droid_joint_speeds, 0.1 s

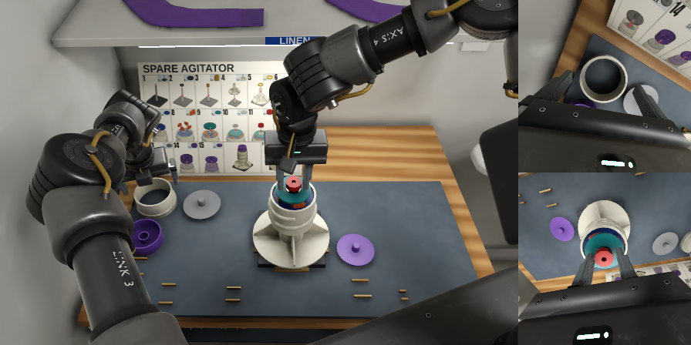R joints 127 -7 -132 93 -41 35 -150, 516 -11 213, 0 0 -100, 33 94 0, 39. L joints 97 15 -128 51 -52 18 -50, 738 263 86, 26 -2 -97, -9 -100 0, 110. Torso joints 697. Base. Camera 27 221 814, 65 -22 -73, -34 -94 -2

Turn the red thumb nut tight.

[0.01, 0.01, 0.00, 0.03, 0.01, -0.01, -0.04, 0.83, 0.00, 0.01, 0.00, 0.01, 0.00, -0.01, 0.00, 0.00, 0.000, 0.000, 0.000, 0.00]
